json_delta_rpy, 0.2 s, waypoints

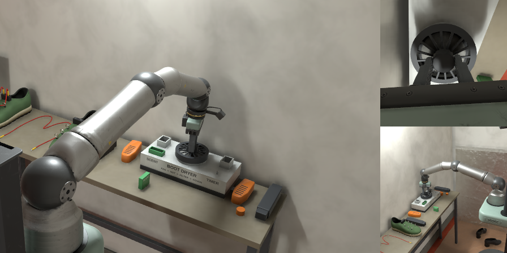R 752 -37 122, 0 0 -100, -97 -26 0, 38. Base. Camera -631 -595 975, 82 34 -46, 43 -90 10

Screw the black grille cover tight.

{"arm": {"position": {"x": -0.1, "y": -0.1, "z": -0.7}, "rotation": {"roll": 0.0, "pitch": 0.0, "yaw": -24.5}, "grip": 0.00}, "base": {"forward": 0.0, "left": 0.2, "turn_left": 0.0}}
